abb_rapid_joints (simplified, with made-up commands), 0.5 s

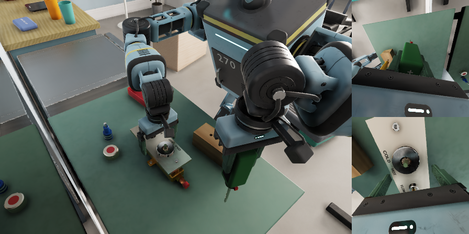R joints 114 4 -95 78 -89 85 -15, 502 42 928, 0 -1 -100, 100 0 0, 107. L joints 143 53 -100 93 109 -103 109, 499 328 1137, -1 0 -100, 93 -37 -1, 42. Torso joints 430. Base. Camera 767 456 1517, -45 -56 -69, -79 61 2
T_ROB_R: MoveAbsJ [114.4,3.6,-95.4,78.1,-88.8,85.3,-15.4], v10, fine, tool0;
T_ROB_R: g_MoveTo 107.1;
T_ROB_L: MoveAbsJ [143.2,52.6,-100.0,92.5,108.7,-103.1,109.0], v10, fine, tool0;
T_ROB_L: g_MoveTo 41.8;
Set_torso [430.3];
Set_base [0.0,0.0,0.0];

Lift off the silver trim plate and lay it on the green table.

T_ROB_R: MoveAbsJ [114.3,3.7,-95.5,78.1,-88.8,85.3,-15.5], v10, fine, tool0;
T_ROB_R: g_MoveTo 81.1;
T_ROB_L: MoveAbsJ [143.2,52.5,-99.9,92.4,108.7,-103.2,108.9], v10, fine, tool0;
T_ROB_L: g_MoveTo 29.8;
